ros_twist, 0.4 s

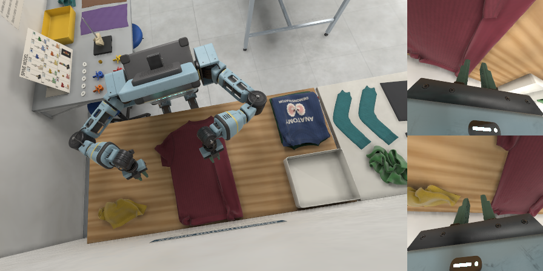R 526 -264 177, 29 5 -96, -21 98 -1, 26. L 545 135 179, 34 6 -94, -19 98 0, 24. Base. Camera 782 100 1270, -33 1 -94, 27 96 -9

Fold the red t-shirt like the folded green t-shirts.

right_twist: {linear: {x: 0.000, y: 0.000, z: 0.000}, angular: {x: 0.00, y: 0.00, z: 0.00}}
right_gripper: {position: 0.026}
left_twist: {linear: {x: 0.000, y: 0.000, z: 0.000}, angular: {x: 0.00, y: 0.00, z: 0.00}}
left_gripper: {position: 0.024}
cmd_vel: {linear: {x: 0.003, y: -0.052}, angular: {z: 0.052}}
